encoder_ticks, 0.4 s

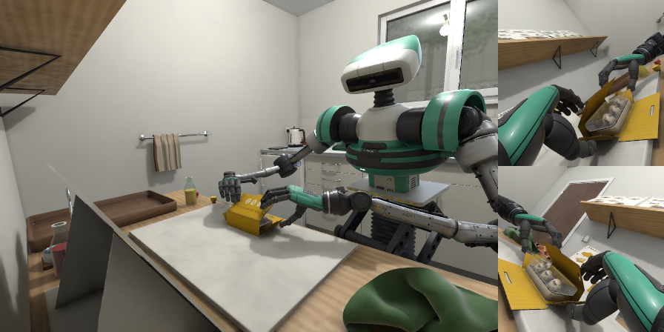R joints 36 47 -27 82 141 -55 -89, 568 -172 912, 31 74 -60, 23 56 80, 50, tips 15 14 124, 21 79 125, 4 79 125, -12 80 122, -28 82 109. L joints 26 35 -40 118 19 -19 20, 524 -16 919, 56 -52 -64, -47 43 -77, 60, tips 15 -9 124, 21 -85 126, 4 -84 126, -12 -85 122, -28 -87 109. Torso joints 218. Base. Camera 877 510 1162, -46 -87 -16, -88 48 -5
2453,2583,1738,2984,3653,1418,1037,50,15,14,124,21,79,125,4,79,125,-12,80,122,-28,82,109,2342,2447,1598,3391,2262,1832,2272,60,15,-9,124,21,-85,126,4,-84,126,-12,-85,122,-28,-87,109,218,0,0,2048

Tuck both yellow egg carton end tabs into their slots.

2543,2590,1666,2969,3577,1396,1115,50,15,14,124,21,78,125,4,79,125,-12,80,122,-28,82,109,2362,2431,1588,3372,2264,1826,2270,60,15,-9,124,21,-85,126,4,-84,126,-12,-85,122,-28,-88,109,218,0,0,2048
